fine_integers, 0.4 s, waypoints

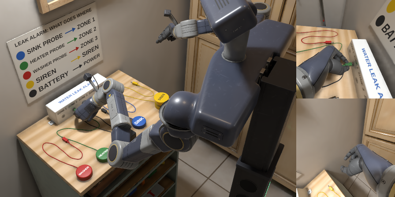R 489 -358 225, 67 18 -72, 26 -97 0, 12, tips 15 27 124, 15 66 125, 6 44 74, -10 40 66, -22 39 60. L 648 73 41, 69 -25 -68, -9 -96 26, 0, tips 11 -35 125, 16 -56 126, 7 -45 62, -10 -43 56, -22 -42 51. Base. Camera -196 806 1072, 41 -62 -67, -85 -53 -2
48934,-35823,22540,-27994,-3681,-11272,1230,1478,2723,12419,1495,6551,12515,636,4356,7427,-1011,4035,6582,-2172,3916,5972,64756,7316,4144,26479,175,10932,23,1137,-3547,12451,1590,-5644,12609,653,-4496,6243,-1000,-4309,5572,-2188,-4161,5070,0,0,0

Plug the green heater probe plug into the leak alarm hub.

48940,-35827,22536,-27992,-3679,-11269,1242,1487,2708,12422,1465,6604,12520,623,4345,7399,-1019,4043,6550,-2147,3917,5987,65427,6728,4147,26455,143,10928,52,2156,-7619,10160,2490,-1544,10009,649,-4501,6268,-1039,-4269,5573,-2116,-4085,5129,-29,-17,0
